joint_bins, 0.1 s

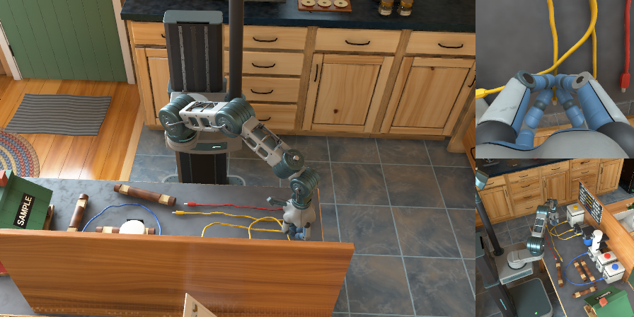R joints 9 -62 56 64 0 61 -67, 523 377 47, -1 -1 -100, -51 86 0, 6, tips 0 -11 158, 10 0 159, 0 15 155, -17 0 155. Torso joints 591. Base. Camera 1458 169 1401, -68 0 -73, -1 100 1

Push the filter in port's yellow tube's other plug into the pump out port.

131 124 125 132 127 126 130 0 128 128 128 128 128 128 128 128 128 128 128 128 128 128 128 128
